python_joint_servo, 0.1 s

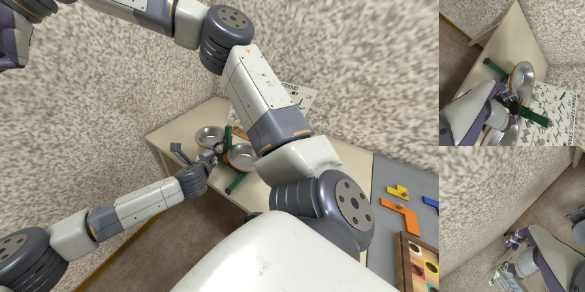R joints 118 24 -94 65 140 -59 118, 638 44 1373, 0 100 0, 39 0 -92, 32, tips 15 23 124, 24 71 125, 6 70 125, -10 40 66, -21 39 59. L joints 71 -12 -98 92 16 -48 -160, 397 -369 1008, 3 -100 0, -66 -2 75, 25, tips 15 -26 125, 24 -67 126, 6 -65 125, -10 -40 60, -21 -39 55. Torso joints 709. Base. Head -47 44. Camera 105 -61 1425, 49 -53 -69, -74 -68 0
right.servo_j([2.065, 0.417, -1.639, 1.131, 2.448, -1.033, 2.057])
right.gripper.move(0.032)
right.move_thumb(0.015, 0.023, 0.124)
right.move_index(0.024, 0.071, 0.125)
right.move_middle(0.006, 0.070, 0.125)
right.move_ring(-0.010, 0.040, 0.066)
right.move_little(-0.021, 0.039, 0.059)
left.servo_j([1.237, -0.205, -1.706, 1.607, 0.275, -0.839, -2.793])
left.gripper.move(0.025)
left.move_thumb(0.015, -0.026, 0.125)
left.move_index(0.024, -0.067, 0.126)
left.move_middle(0.006, -0.065, 0.125)
left.move_ring(-0.010, -0.040, 0.060)
left.move_little(-0.021, -0.039, 0.055)
torso.move(0.709)
base.move(0.000, 0.000, 0.000)
head.move(-0.826, 0.768)

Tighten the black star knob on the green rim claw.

right.servo_j([2.066, 0.418, -1.639, 1.132, 2.448, -1.032, 2.058])
right.gripper.move(0.033)
right.move_thumb(0.014, 0.023, 0.124)
left.servo_j([1.097, -0.211, -1.729, 1.594, -0.188, -0.931, -2.940])
left.gripper.move(0.010)
left.move_thumb(0.015, -0.039, 0.121)
left.move_index(0.023, -0.060, 0.124)
left.move_middle(0.006, -0.062, 0.124)
left.move_ring(-0.010, -0.041, 0.058)
left.move_little(-0.021, -0.039, 0.053)
